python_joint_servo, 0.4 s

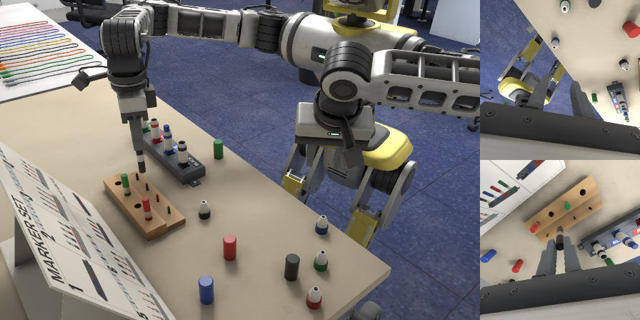R joints 101 43 -90 90 -82 98 -102, 484 -213 175, 1 0 -100, -51 -86 0, 13. L joints 115 45 -100 110 -49 88 99, 334 123 210, -31 -22 -92, 58 -82 0, 35. Torso joints 343. Base. Camera 854 387 601, -62 -54 -57, -66 75 1
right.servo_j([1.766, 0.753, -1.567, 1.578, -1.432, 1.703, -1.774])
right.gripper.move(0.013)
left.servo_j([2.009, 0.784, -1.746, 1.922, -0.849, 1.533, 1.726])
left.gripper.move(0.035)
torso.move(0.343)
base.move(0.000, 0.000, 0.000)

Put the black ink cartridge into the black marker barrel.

right.servo_j([1.828, 0.965, -1.543, 1.929, -1.348, 1.743, -1.624])
right.gripper.move(0.007)
left.servo_j([2.008, 0.784, -1.747, 1.923, -0.851, 1.531, 1.726])
torso.move(0.344)
